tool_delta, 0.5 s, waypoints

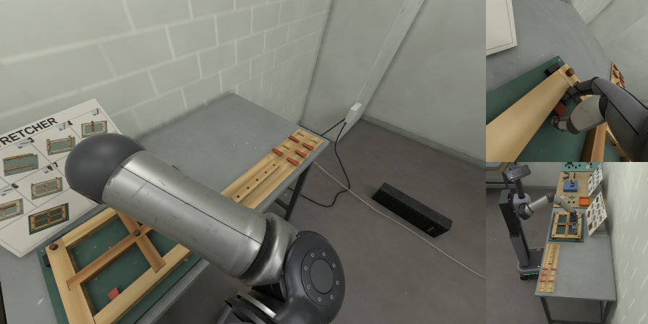R -302 567 368, -4 100 4, 64 0 77, 31, tips 12 18 104, 19 62 105, 6 61 105, -8 34 53. Base. Head -56 48. Camera 589, 0 74 67, 100 0 0

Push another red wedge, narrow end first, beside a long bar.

R500500465500500500501t500500500i501501501m500499500r500500502 B500500500
